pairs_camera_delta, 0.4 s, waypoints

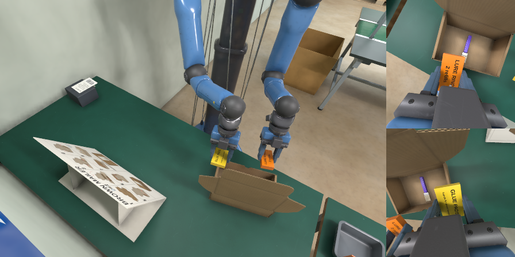R 105 105 788, -9 77 63, -95 -27 19, 53. L 293 115 818, -12 85 51, -98 -19 8, 46. Base. Camera 841, 5 -63 -78

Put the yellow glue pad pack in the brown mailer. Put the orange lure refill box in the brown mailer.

R: position x=-1 y=-1 z=+0 rotation rx=-0.1 ry=+0.1 rz=-0.1 grip=-2 | L: position x=-1 y=-1 z=+0 rotation rx=-0.1 ry=+0.1 rz=-0.1 grip=-4 | base forward=+13 left=+45 turn_left=+2.1
